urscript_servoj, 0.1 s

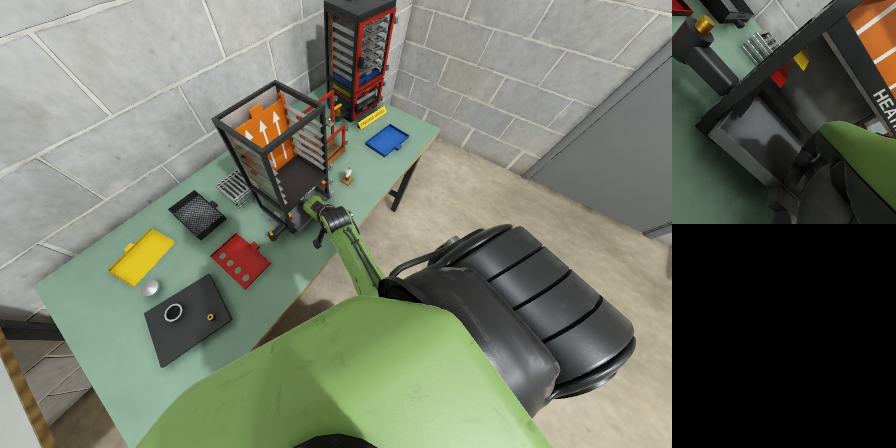R joints -3 -1 102 -50 -24, 504 -165 749, 23 -24 -94, 93 32 15, 13, tips 17 28 107, 18 67 108, 6 44 73, -10 39 65. Torso joints 707. Base. Head -28 61. Camera 107 -30 1443, 42 -22 -88, -47 -88 0
servoj([-0.0562, -0.0092, 1.7778, -0.8764, -0.4174])
rq_move(222)
set_thumb([0.017, 0.028, 0.107])
set_index([0.018, 0.067, 0.108])
set_middle([0.006, 0.044, 0.073])
set_ring([-0.010, 0.039, 0.065])
set_torso([0.707])
set_base([0.000, 0.000, 0.0000])
set_head([-0.4850, 1.0726])

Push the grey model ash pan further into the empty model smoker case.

servoj([-0.0555, -0.0106, 1.7802, -0.8799, -0.4185])
set_index([0.017, 0.066, 0.108])
set_middle([0.006, 0.044, 0.074])
set_ring([-0.010, 0.040, 0.065])
set_base([0.000, 0.000, 0.0002])
